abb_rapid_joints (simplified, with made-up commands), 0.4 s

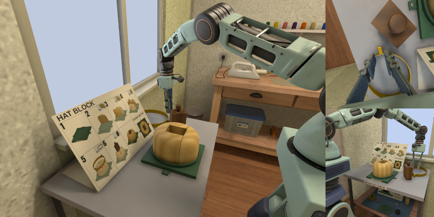R joints 20 65 -25 56 21 68 -45, 558 -349 94, -11 0 -99, -4 100 1, 25. Torso joints 427. Base. Camera 249 442 496, 36 -83 -43, -91 -41 2
MoveAbsJ [20.5,65.4,-25.4,56.4,21.4,67.5,-44.8], v10, fine, tool0;
g_MoveTo 24.8;
Set_torso [427.1];
Set_base [0.0,0.0,0.0];

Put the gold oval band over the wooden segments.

MoveAbsJ [20.8,68.6,-24.2,59.0,22.1,61.4,-45.6], v150, fine, tool0;
Set_base [-0.1,0.0,0.0];
